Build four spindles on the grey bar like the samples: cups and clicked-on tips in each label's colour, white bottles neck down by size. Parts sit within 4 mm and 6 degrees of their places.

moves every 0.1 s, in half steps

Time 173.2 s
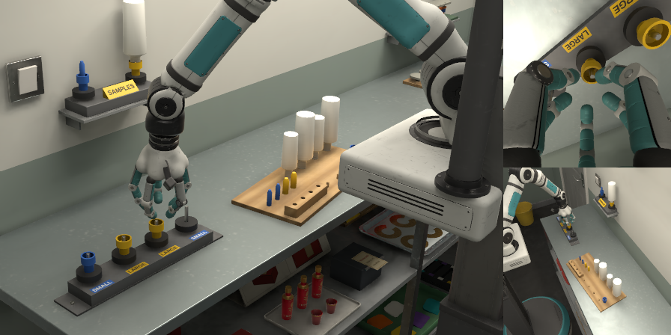C525 R459689601492599511424487563042t500471646i527491647m517523646r483523646l473491646e532553589

R563462553
R578480566498500499500
R584494571497500498500
R585500570
R585502570498500496500
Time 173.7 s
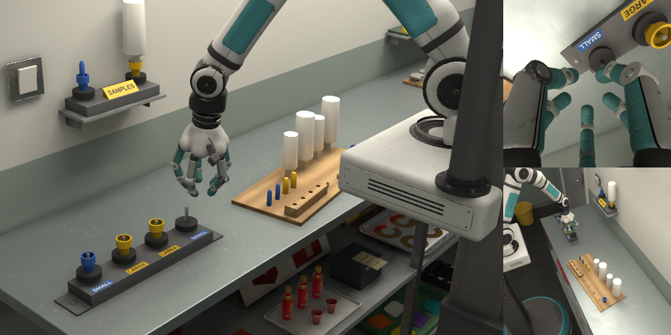C525 R481686619493599509424489564043t500470646i528491647m517523646r483524647l472491646e544543597

R585502570
R584502571498500499500
R585504570498500499500
R585504570
R585502570500500497500
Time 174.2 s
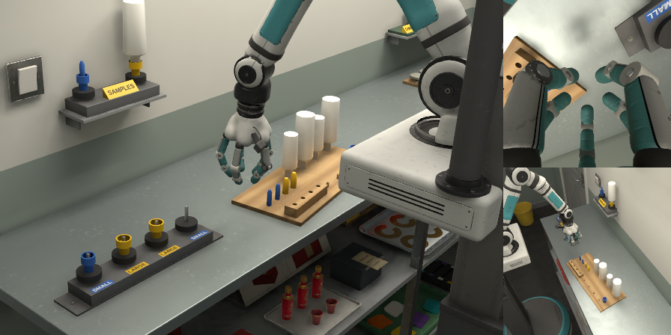C525 R504687639495600507423492564043t500470646i528491647m517524646r483524647l472491646e553539607

R584502571497500498500
R584504571
R585504570500500497500
R585502570500500497500
R585502570500500497500
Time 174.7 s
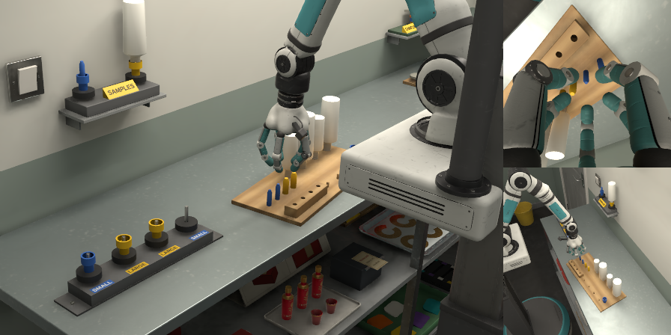C525 R527689658496600504423494564043t500470646i528491647m517524646r483524647l472491646e563538618

R584502571500500497500
R584502571
R584504571498500499500
R585504570497500498500
R584504568498502496500
